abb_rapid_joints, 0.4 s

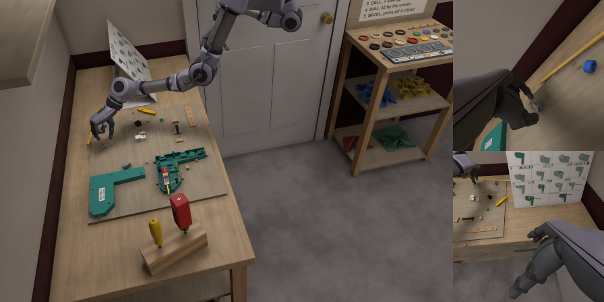R joints -29 1 136 -157 91 -165, 222 -64 1049, -37 44 -82, 92 6 -39, 96, tips 15 -12 123, 26 105 124, 5 106 125, -16 106 122, -40 102 103. L joints 17 10 59 -31 -49 41, 553 459 921, -6 29 -96, -85 -51 -10, 17, tips 15 -24 125, 22 -68 126, 5 -43 74, -11 -40 66, -27 -38 59. Torso joints 730. Base. Camera -216 1402 1846, 20 -71 -68, -97 -24 -4
T_ROB_R: MoveAbsJ [-28.8,1.3,136.3,-156.6,90.8,-165.1], vmax, fine, tool0;
T_ROB_R: g_MoveTo 96.0;
T_ROB_R: Set_thumb [15.0,-12.0,123.1];
T_ROB_R: Set_index [25.9,105.4,124.4];
T_ROB_R: Set_middle [5.0,106.3,125.3];
T_ROB_R: Set_ring [-16.1,106.2,121.7];
T_ROB_R: Set_little [-39.7,102.0,103.2];
T_ROB_L: MoveAbsJ [17.4,9.8,59.3,-31.2,-49.0,41.0], vmax, fine, tool0;
T_ROB_L: g_MoveTo 16.8;
T_ROB_L: Set_thumb [15.0,-24.0,124.7];
T_ROB_L: Set_index [22.4,-68.4,125.7];
T_ROB_L: Set_middle [5.0,-43.0,74.0];
T_ROB_L: Set_ring [-11.3,-40.2,66.1];
T_ROB_L: Set_little [-27.1,-37.9,59.3];
Set_torso [730.5];
Set_base [0.0,0.0,0.0];

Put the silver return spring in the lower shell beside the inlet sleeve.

T_ROB_R: MoveAbsJ [-28.9,1.2,136.3,-156.7,90.8,-165.2], vmax, fine, tool0;
T_ROB_L: MoveAbsJ [16.6,10.5,60.7,-28.9,-47.7,37.6], vmax, fine, tool0;
T_ROB_L: g_MoveTo 16.7;
T_ROB_L: Set_thumb [15.2,-24.0,124.7];
T_ROB_L: Set_index [22.5,-68.4,125.7];
T_ROB_L: Set_middle [5.0,-43.1,74.1];
T_ROB_L: Set_ring [-11.4,-40.2,66.0];
T_ROB_L: Set_little [-27.2,-37.8,59.2];
Set_base [0.0,-0.2,0.0];
